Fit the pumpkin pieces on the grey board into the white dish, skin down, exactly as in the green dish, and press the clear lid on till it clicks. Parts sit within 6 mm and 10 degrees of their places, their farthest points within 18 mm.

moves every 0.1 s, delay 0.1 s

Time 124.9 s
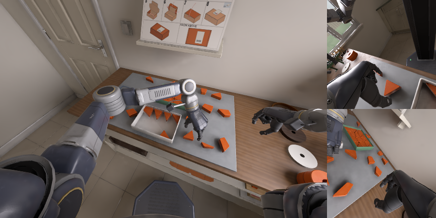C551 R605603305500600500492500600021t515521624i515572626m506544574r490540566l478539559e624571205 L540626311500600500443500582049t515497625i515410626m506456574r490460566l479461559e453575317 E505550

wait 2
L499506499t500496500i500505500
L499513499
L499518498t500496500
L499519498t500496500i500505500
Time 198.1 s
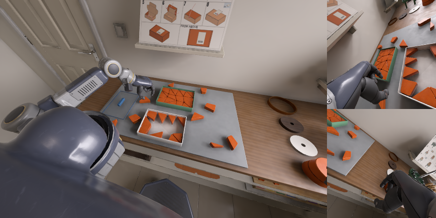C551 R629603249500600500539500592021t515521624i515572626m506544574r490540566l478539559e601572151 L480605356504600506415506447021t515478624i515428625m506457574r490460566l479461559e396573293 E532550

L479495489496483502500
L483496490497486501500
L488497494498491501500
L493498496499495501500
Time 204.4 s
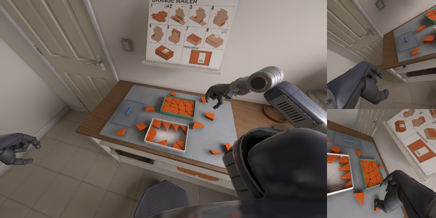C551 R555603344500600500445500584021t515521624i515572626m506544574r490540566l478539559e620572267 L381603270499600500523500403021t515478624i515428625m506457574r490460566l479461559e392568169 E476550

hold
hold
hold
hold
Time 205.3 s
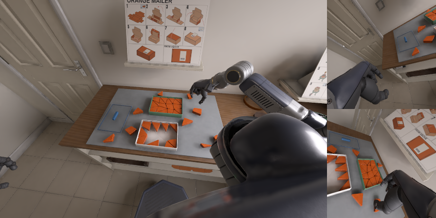C550 R549607354497600500445499583037t515511624i515583625m506544574r490540566l478539559e616575276 L378603263499600500529500404021t515478624i515428625m506457574r490460566l479461559e396568162 E473550

R508527540501510505500
R509528541502511505500e492517514
R509531539502510505500e491516514
R509533537502510504500
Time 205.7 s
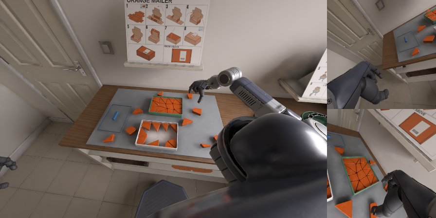C551 R552618369491600501457495590050t515502624i515591625m506544574r490540566l478539559e614580281 L378603263499600500529500404021t515478624i515428625m506457574r490460566l479461559e396568162 E473550

R508536534502509504500
R507538532502508504500
R507536533503509504500e486519513
R508531536504509504500
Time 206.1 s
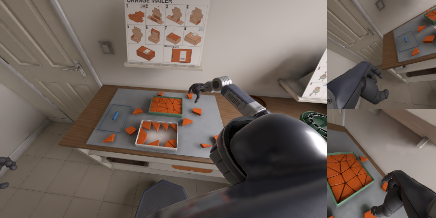C551 R555634385485599505469491595051t515502624i515591625m506544574r490540566l478539559e608589287 L378603263499600500529500404021t515478624i515428625m506457574r490460566l479461559e396568162 E473550

R509522541506510505500
R510514544508511505500
R510512544506511505500
R509512540502511504500e480500527
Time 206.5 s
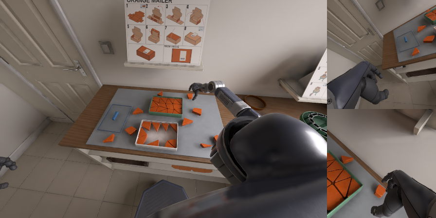C551 R560645405479596516487481597051t515502624i515591625m506544574r490540566l478539559e599597298 L378602262499600500529500404021t515478624i515428625m506457574r490460566l479461559e396568162 E473550

R507510530499508503500e483496525
R504507519498505502500e487497518
R502503509e493499509
Re498499503
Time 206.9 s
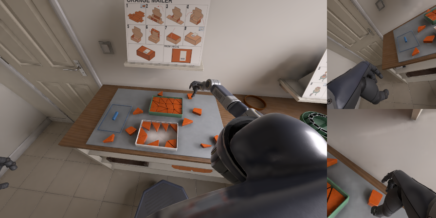C551 R561649415477596515495483598051t515502624i515591625m506544574r490540566l478539559e593595305 L378602262499600500529500404021t515478624i515428625m506457574r490460566l479461559e396568161 E473550

hold
hold
hold
hold
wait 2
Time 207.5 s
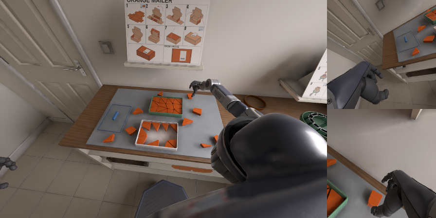C551 R561648415477596516495483598051t515502624i515591625m506544574r490540566l478539559e593595306 L378602262499600500529500404021t515478624i515428625m506457574r490460566l479461559e396568162 E473550

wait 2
R501499500
hold
R501499499
R501499499
hold
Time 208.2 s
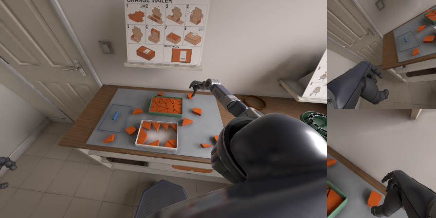C551 R562648415477596516495483598051t515502624i515591625m506544574r490540566l478539559e593595306 L378602262499600500529500404021t515478624i515428625m506457574r490460566l479461559e396568162 E473550

hold
R500503499497500501500t500506500i500495500
R500508499494501501500
R500512500491501501500t500506500i500495500
R500515500489501502500t500505500i500495500
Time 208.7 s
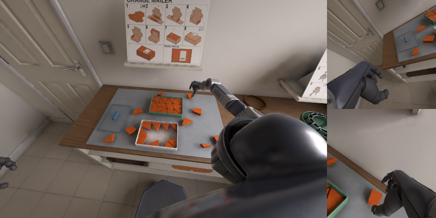C551 R562651415476597510496489599044t515507624i516587625m506544574r490540566l478539559e591594309 L378602262499600500529500404021t515478624i515428625m506457574r490460566l479461559e396568162 E473550

R500514500492501501500t500505500i500495500
R500512499496500500500t500505500i500495500
R500508498498500500500t500504500i500495500
R501505498t500504500i500495500
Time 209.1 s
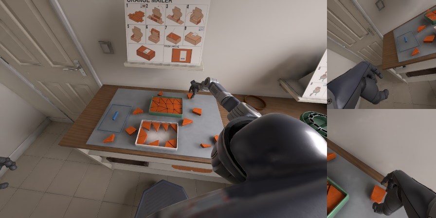C551 R562657415474597500497499600036t515512624i516582625m506544574r490540566l478539559e587594312 L378602262499600500529500404021t515478624i515428625m506457574r490460566l479461559e396568161 E473550

R501502499t500503500i500495500
Rt500504500i499495500
Ri499495500
Rt500504500i500495500
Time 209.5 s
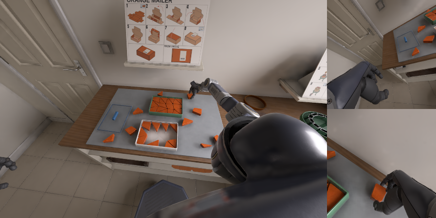C551 R562658415474597499497500600028t515516624i515576626m506544574r490540566l478539559e586595313 L378602262499600500529500404021t515478624i515428625m506457574r490460566l479461559e396568162 E473550

Rt500501500i500498500
Rt501506500i501494499m500500498r500500499l501500499
Rt501510499i501490498m500500497r500500497l501500497
Rt501512499i501489498m500500497
R500495499t500513498i501488498m500500497r500500497l501500497
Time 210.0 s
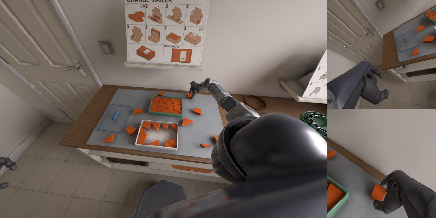C551 R562658415474597499497500600026t515518625i515573625m506544572r490540564l479539557e586595313 L378602262499600500529500404021t515478624i515428625m506457574r490460566l479461559e396568162 E473550

R500489499501500500500i501488498m500500497r500500497l501501497
R500483499505500500500m500500497r500500497
R500480497509500499500t501512498m500500497r500500497l500500498e516498487
R501479496513500499500m500500497r500500497l500500498
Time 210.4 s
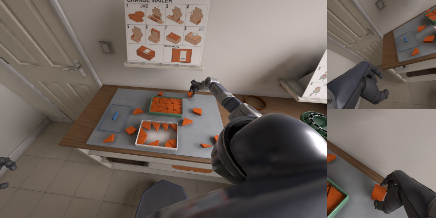C551 R562652415475597506497493600026t515518624i515574625m506544568r491540560l479540554e591594309 L378603262499600500529500404021t515478624i515428625m506457574r490460566l479461559e396568161 E473550

R501478497514500499500
R500483497512500499500m500500497r500501498l500501498
R499488498509500499500
R499494498
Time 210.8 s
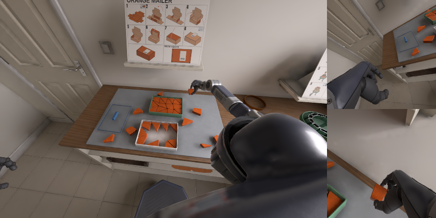C551 R562645415477595523497475597026t515518624i515574625m506544564r491540558l479540552e595596302 L378603262499600500529500404021t515478624i515428625m506457574r490460566l479461559e396568162 E473550

R500497499m500501498r499501499l500501499
hold
hold
R496498492r500501499l500501500
R491497484
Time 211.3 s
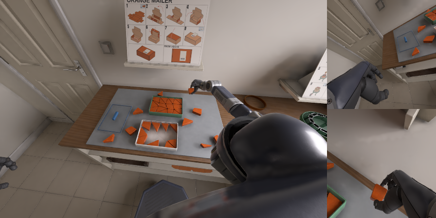C551 R562644415477594524497475597026t515518624i515574625m506545563r490541557l478541551e596596302 L378603262499600500529500404021t515478624i515428625m506457574r490460566l479461559e396568162 E473550

R484498472498501500500e509504484
R478498462497502500500
R475499456496502501500
R474499454496502501500
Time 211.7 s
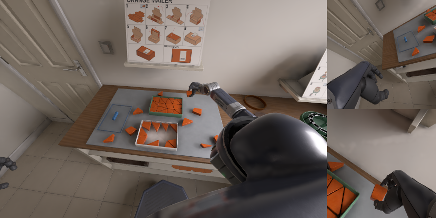C551 R554644401478595522499477597026t515518624i515574625m506545563r490542556l478542551e599601292 L378603262499600500529500404021t515478624i515428625m506457574r490460566l479461559e396568162 E473550

R473500453496502501500
R472500453496502501500e496518476
R473500454496502500500e494516479
R473500454496502500500e492517479
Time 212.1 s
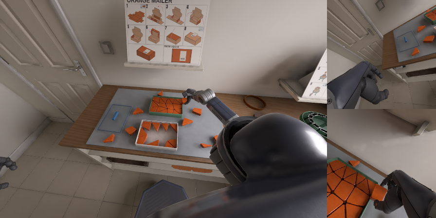C551 R543644384477596518502482598026t515518624i515574625m506545563r490542556l478542551e598608283 L378603262499600500529500404021t515478624i515428625m506457574r490460566l479461559e396568162 E473550

R473500453496502501500e490517480
R473500453495502501500e489517481
R473500453495502501500e487515482
R473501453496502501500e489512485
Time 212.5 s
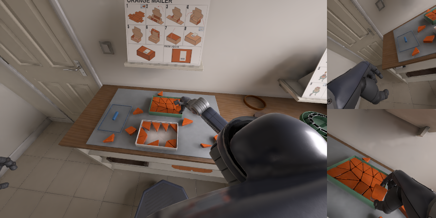C551 R531643364476596514506487599026t515518624i515574625m506545563r490542556l478542551e594616274 L378603263499600500529500404021t515478624i515428625m506457574r490460566l479461559e396568162 E473550

R473501453496502500500e500501496
R473501453495502500500e509490510
R473501453495501501500e511486520
R474501453496501501500e505490525
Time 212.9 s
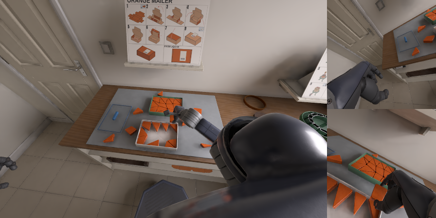C550 R519644344476597510510492599026t515518624i515574625m506545563r490542556l478542551e593617271 L378603263499600500529500404021t515478624i515428625m506457574r490460566l479461559e396568162 E473550

R475501455496502501500e496496527
R477502459496502501500e488502524
R483502469e485506514
R489502480498501500500
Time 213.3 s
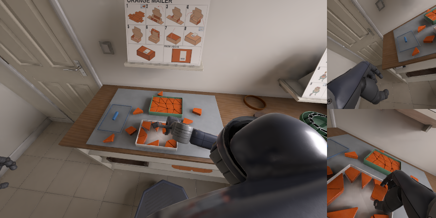C551 R506644323474597505513498599026t515518624i515574625m506545563r490542556l478542551e591616283 L378603263499600500529500404021t515478624i515428625m506457574r490460566l479461559e396568162 E473550

R495501489
hold
hold
hold
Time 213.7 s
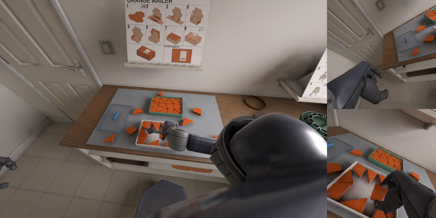C550 R504644319474597504514499599026t515518624i515574625m506545563r490542556l478542551e589617283 L378603263499600500529500404021t515478624i515428625m506457574r490460566l479461559e397568162 E473550

hold
hold
hold
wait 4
R501504499
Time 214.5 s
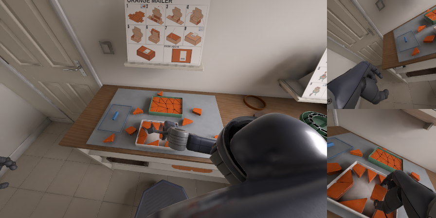C550 R504645319474597504514500599026t515518624i515574625m506545563r490542556l478542551e589617283 L378603263499600500529500404021t515478624i515428625m506457574r490460566l479461559e396568162 E473550

R501509499500501500500
R501513499
R501515499
R501515499
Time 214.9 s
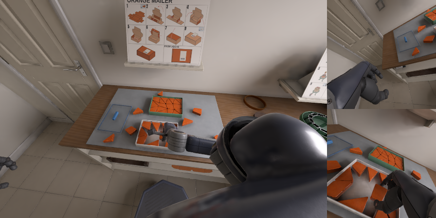C550 R504650319475597504515500599026t515518624i515574625m506545563r490542556l478542551e590616282 L378603263499600500529500404021t515478624i515428625m506457574r490460566l479461559e396568162 E473550

R501513499
R501512499e503496503
R501511499e503495507
R501509499e502494509
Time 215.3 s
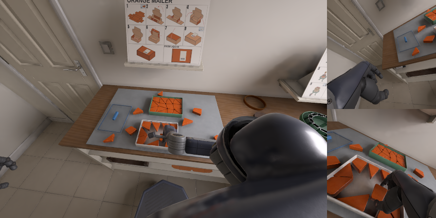C550 R504655319475597504515500599026t515518624i515574625m506545563r490542556l478542551e591615283 L378603263499600500529500404021t515478624i515428625m506457574r490460566l479461559e396568162 E473550

R501506500e501495508
Re500497505
R501501499
hold
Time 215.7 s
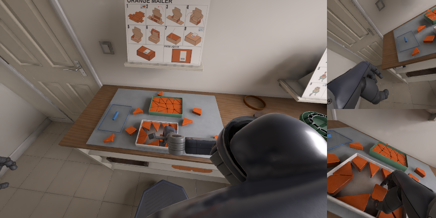C550 R504657319474597504515500599026t515518624i515574625m506545563r490542556l478542551e592613286 L378603263499600500529500404021t515478624i515428625m506457574r490460566l479461559e396568162 E473550

hold
Rt500509499i501491499r500501500
Rt500503500i500497500
Rt500499500i500501500r500499500
Rt500498500i500502500r500499500
Rt500497500i500503500
Rt500496500i500504500
Ri500504500m500499505r500500503l501498502
Rt500498500m500499506r500499504l500499503
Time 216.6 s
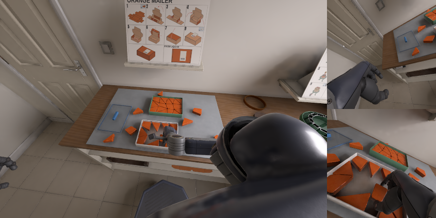C551 R504658319475597504515500599033t515514625i515578626m506545563r490542556l478542551e592613286 L378603263499600500529500404021t515478624i515428625m506457574r490460566l479461559e396568162 E473550

Rm500500506r500499507l501498505
Rm500500506l500499503
R501499500499500500500m500500505r500500504l501498503
R501499501496500501500t500501500m500500504l500499503
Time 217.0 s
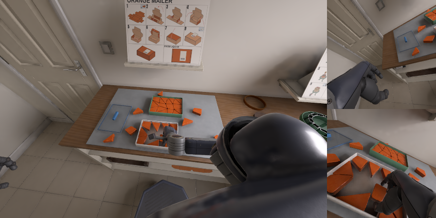C550 R504658319475597504515500599034t515513624i515580626m506544570r490540563l479540556e592613286 L378603263499600500529500404021t515478624i515428625m506457574r490460566l479461559e396568162 E473550

R501498501492500501500m500500502r500500502
R502496502488501502500
R502495502484500502500l500500501
R502496503482500503500
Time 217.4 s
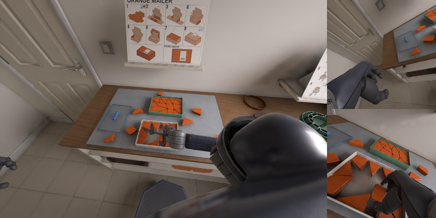C550 R504657320472596490515515598033t515513625i515580626m506544574r490540566l479539558e591614285 L378603263499600500529500404021t515478624i515428625m506457574r490460566l479461559e396568162 E473550

R501496502483500503500
R500496498486500502500
R500497494489500502500
R500498490494500501500
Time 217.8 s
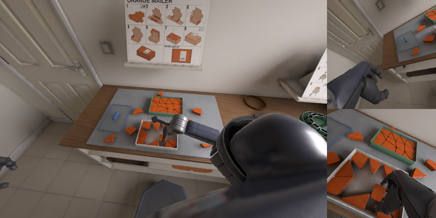C551 R504655319469590470514536592033t515514625i515580626m506544574r490540566l478539559e590615286 L378603263499600500529500404021t515478624i515428625m506457574r490460566l479461559e396568162 E473550

R499499487
R498500485
R499500487
R500499491
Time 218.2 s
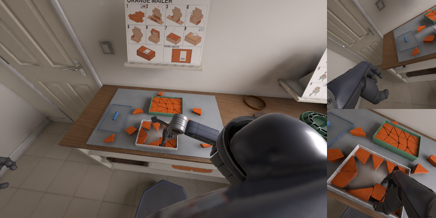C550 R503654314468588465514541590034t515514625i515580626m506544574r490540566l478539559e589616285 L378603263499600500529500404021t515478624i515428625m506457574r490460566l479461559e396568162 E473550

R500500494
hold
R501499499
R501497501
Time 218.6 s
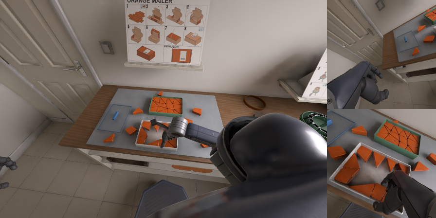C551 R503655312468588465514541590034t515514625i515580626m506544574r490540566l478539559e589616284 L378603263499600500529500404021t515478624i515428625m506457574r490460566l479461559e396568162 E473550

R501493502
R502485504
R502479505
R501479505
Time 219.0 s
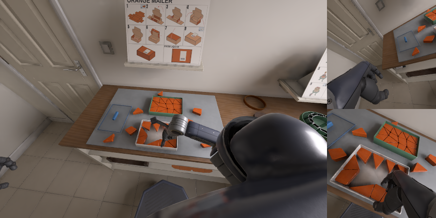C550 R503651313468588465514541590034t515514625i515580626m506544574r490540566l478539559e589616286 L378603263499600500529500404021t515478624i515428625m506457574r490460566l479461559e396568162 E473550

R501483503
R501490501
hold
hold
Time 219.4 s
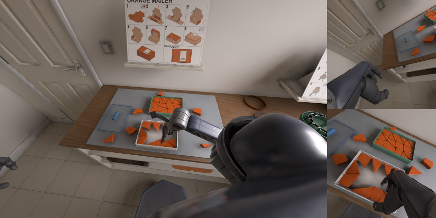C551 R503644314468588465514541590034t515514625i515580626m506544574r490540566l478539559e587616289 L378603263499600500529500404021t515478624i515428625m506457574r490460566l479461559e397568162 E473550

hold
hold
R501500500
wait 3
R496500506501498499500t500492500i500508500e496497510
R490500514503497498500t500488500i500511500e489497520
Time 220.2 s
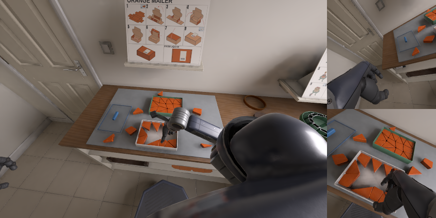C550 R503644315469588465514541590034t515513625i515581626m506544574r490540566l478539559e586616290 L378603263499600500529500404021t515478624i515428625m506457574r490460566l479461559e396568162 E473550

R481499525505495497500e480495531
R474499535507493496500e473491539
R469499540508492495500e469486542
R467499542508491495500e468483540
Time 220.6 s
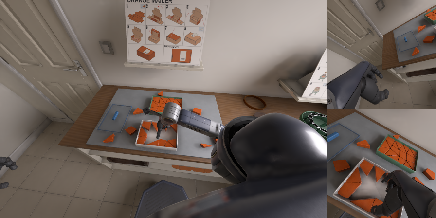C551 R494644328477593470507533594051t515502625i515591626m506544574r490540566l478539559e575612306 L378603263499600500529500404021t515478624i515428625m506457574r490460566l479461559e396568162 E473550

R466498543509491495500e467481535
R466498543510492495500e467481530
R467499543510492496500e468480526
R468500543510492496500e468480523
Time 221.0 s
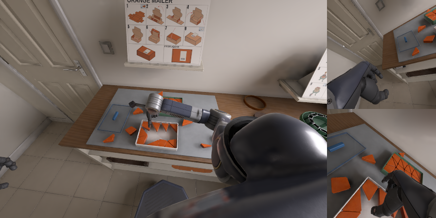C551 R479644347489597479497520598051t515501624i515591626m506544574r490540566l478539559e561603320 L378603262499600500529500404021t515478624i515428625m506457574r490460566l479461559e397568162 E473550

R468499543510492496500e467481519
R468500542510492497500e466482515
R470505540509493497500e467485510
R474509536509494497500e469490506
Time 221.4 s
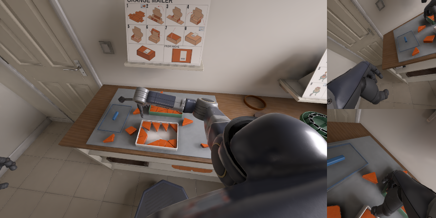C551 R467644364496599490487509599051t515501624i515591626m506544574r490540566l478539559e550597326 L379603262499600500529500404021t515478624i515428625m506457574r490460566l479461559e397568162 E473550

R482510527507496498500e477495502
R490509517505497499500e485498500
R497505508
hold
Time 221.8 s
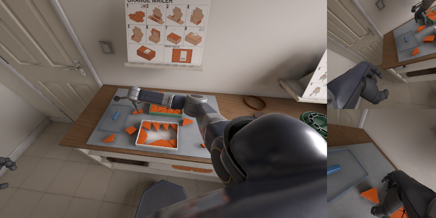C551 R458648376500600499480501598051t515501624i515591626m506544574r490540566l478539559e540594328 L379603262499600500529500404021t515478624i515428625m506457574r490460566l479461559e397568161 E473550

R502500500
hold
hold
hold
hold
